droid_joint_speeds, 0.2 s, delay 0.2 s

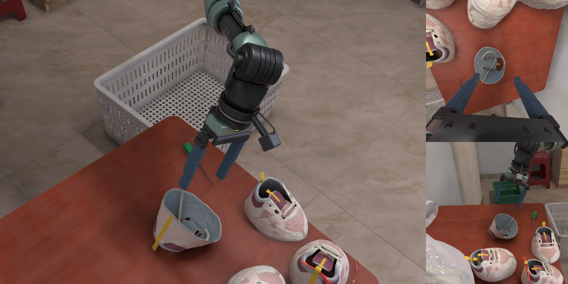R joints -29 29 -70 94 10 -95 155, 197 440 175, 27 19 -94, 77 54 33, 80. Torso joints 590. Camera 265 1005 903, -9 -66 -74, -99 2 10

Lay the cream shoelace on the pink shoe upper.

[-0.01, 0.01, 0.01, 0.01, 0.01, -0.01, 0.00, 0.00, 0.000]
